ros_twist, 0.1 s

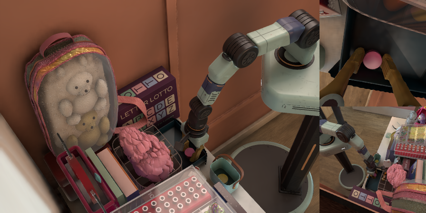R 349 236 28, 12 12 -99, 71 -70 0, 33. Camera 275 852 1124, 15 -58 -80, -98 -17 -6

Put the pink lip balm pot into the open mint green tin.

twist: {linear: {x: 0.000, y: 0.001, z: 0.095}, angular: {x: 0.00, y: 0.00, z: 0.00}}
gripper: {position: 0.024}
